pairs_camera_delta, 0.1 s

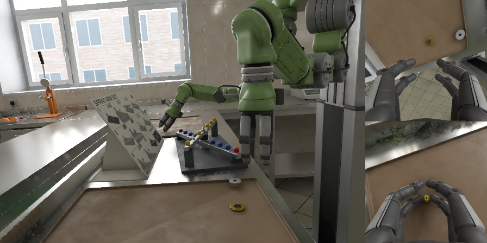R -106 31 1360, -51 77 38, 35 -22 91, 2, tips 18 -10 147, 18 8 146, -18 15 147, -18 -15 146. L 158 66 509, 7 98 20, 39 -22 89, 41, tips 19 28 146, 18 -29 146, -18 -29 146, -18 29 146. Base. Camera 327, -7 -98 -20

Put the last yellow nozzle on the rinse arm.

R: position x=+0 y=+2 z=+0 rotation rx=-0.1 ry=+0.0 rz=+0.0 grip=-2 thumb thumb_x=+0 thumb_y=+5 thumb_z=+0 index index_x=+0 index_y=-3 index_z=+0 middle middle_x=+0 middle_y=-1 middle_z=+0 ring ring_x=+0 ring_y=+0 ring_z=+1 | L: position x=+0 y=+0 z=+0 grip=+1 thumb thumb_x=+0 thumb_y=+0 thumb_z=+0 index index_x=+0 index_y=+0 index_z=+0 middle middle_x=+0 middle_y=+0 middle_z=+0 ring ring_x=+0 ring_y=+0 ring_z=+0 | base forward=+0 left=+0 turn_left=+0.0
